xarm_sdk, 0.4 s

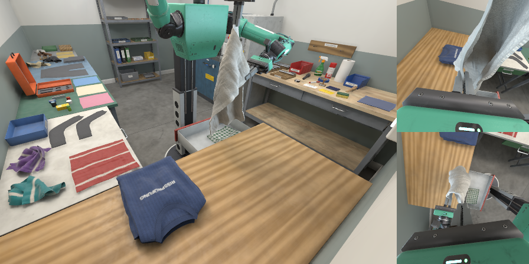R 517 -139 1500, -1 -1 -100, -93 -37 1, 3. L 577 -89 1284, -1 -87 -50, -100 1 1, 3. Base. Camera 1130 -772 1555, -66 49 -58, 58 81 3
right.set_servo_cartesian([516.8, -138.7, 1500.4, 179.5, -0.1, -68.0])
right.set_gripper_position(22)
left.set_servo_cartesian([576.6, -89.4, 1284.5, 178.7, -60.0, -89.4])
left.set_gripper_position(25)
base.move(0.0, 0.0, 0.0)

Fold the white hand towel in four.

right.set_servo_cartesian([516.8, -138.9, 1500.7, 179.5, -0.2, -67.9])
right.set_gripper_position(5)
left.set_servo_cartesian([576.6, -89.4, 1284.5, 179.0, -60.0, -89.6])
left.set_gripper_position(5)
